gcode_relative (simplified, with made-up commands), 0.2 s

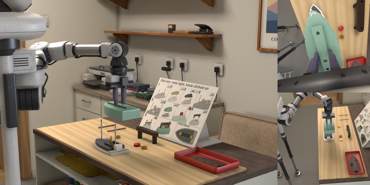R 639 -12 227, 0 -1 -100, 100 -1 0, 25. Base. Camera -355 -1483 580, 59 79 -17, 80 -60 0

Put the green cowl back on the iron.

G91 G1 X-6.7 Y39.4 Z-9.6 A-0.1 B-0.1 C0.2 S16.5
